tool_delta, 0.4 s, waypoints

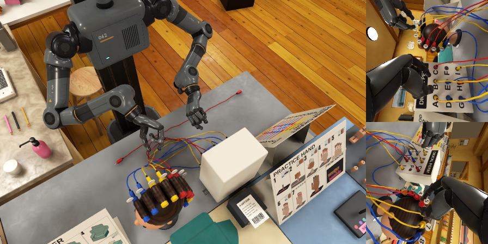R -119 894 457, 7 64 -76, 99 6 14, 11, tips 16 27 123, 25 66 124, 6 43 73, -13 41 64. L 74 976 613, 60 63 -50, 40 31 86, 11, tips 16 -27 123, 25 -66 124, 6 -44 73, -13 -40 65. Camera 1196, -1 84 54, 100 1 0

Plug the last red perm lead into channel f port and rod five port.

R561427480542503534501t500500500i500501500m500500501r500499503 L472644495490484468501t500500501i500500500m500499502r500500501
